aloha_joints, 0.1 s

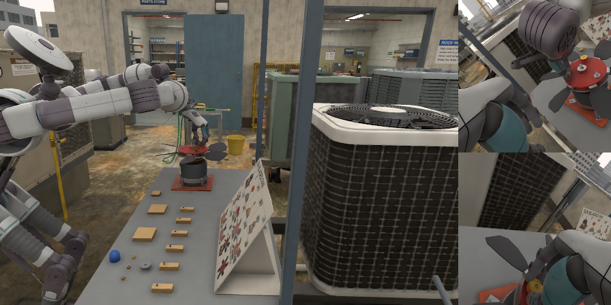R joints 133 -1 -100 80 74 -104 126, 760 189 211, 1 0 -100, 67 -74 0, 14, tips 19 43 152, 35 75 154, 8 79 155. L joints 165 83 -117 115 98 -65 5, 638 414 329, 0 0 -100, -89 46 0, 27, tips 21 -35 153, 34 -81 155, 9 -82 155. Torso joints 377. Base. Camera 752 -1294 637, 10 94 -31, 99 -10 2
[2.877, 1.448, -2.043, 2.006, 1.709, -1.141, 0.091, 0.22, 0.021, -0.035, 0.153, 0.034, -0.081, 0.155, 0.009, -0.082, 0.155, 2.324, -0.024, -1.754, 1.402, 1.288, -1.818, 2.201, 0.11, 0.019, 0.043, 0.152, 0.035, 0.075, 0.154, 0.008, 0.079, 0.155, 0.377, 0.000, 0.000, 0.000]

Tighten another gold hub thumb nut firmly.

[2.879, 1.450, -2.042, 2.009, 1.708, -1.143, 0.092, 0.22, 0.022, -0.035, 0.153, 0.033, -0.081, 0.155, 0.009, -0.082, 0.155, 2.323, -0.025, -1.751, 1.403, 1.298, -1.829, 2.214, 0.00, 0.024, 0.051, 0.150, 0.033, 0.071, 0.153, 0.008, 0.073, 0.153, 0.377, 0.000, 0.000, 0.000]
